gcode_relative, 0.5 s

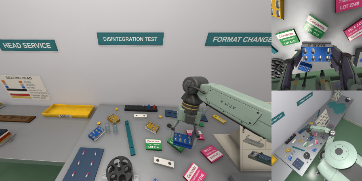R 597 -144 115, -22 3 -98, -13 -99 -1, 75. Base. Camera 246 15 540, 86 14 -49, 16 -99 0

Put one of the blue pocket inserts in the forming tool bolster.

G91 G1 X-29.9 Y-107.4 Z-1.2 A0.0 B-0.2 C-46.3 S66.2
